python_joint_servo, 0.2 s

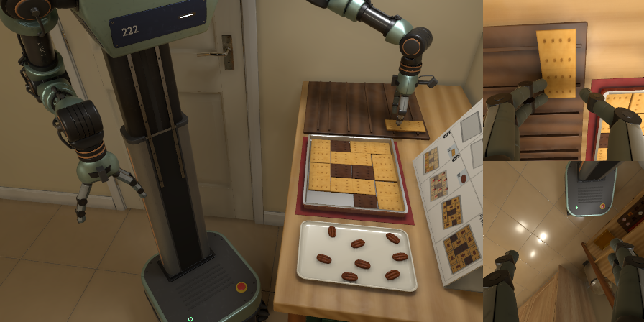R joints -40 2 141 1 -101 -89, 203 -239 98, 0 0 -100, 0 100 0, 126, tips 0 -75 146, 12 74 147, -12 74 147. L joints -12 63 71 68 -70 112, 338 641 63, 0 0 -100, 65 -76 0, 46, tips 0 32 145, 12 -31 146, -12 -30 146. Torso joints 916. Base. Camera 940 -309 728, -67 40 -62, 55 83 -6
right.servo_j([-0.700, 0.030, 2.466, 0.023, -1.764, -1.547])
right.gripper.move(0.126)
right.move_thumb(0.000, -0.075, 0.146)
right.move_index(0.012, 0.074, 0.147)
right.move_middle(-0.012, 0.074, 0.147)
left.servo_j([-0.217, 1.104, 1.244, 1.193, -1.222, 1.961])
left.gripper.move(0.046)
left.move_thumb(0.000, 0.032, 0.145)
left.move_index(0.012, -0.031, 0.146)
left.move_middle(-0.012, -0.030, 0.146)
torso.move(0.916)
base.move(0.000, 0.000, 0.000)

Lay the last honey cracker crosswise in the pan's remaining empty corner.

right.servo_j([-0.701, 0.033, 2.466, 0.025, -1.763, -1.545])
left.servo_j([-0.200, 1.100, 1.200, 1.193, -1.211, 2.010])
left.move_index(0.012, -0.031, 0.147)
left.move_middle(-0.012, -0.031, 0.146)
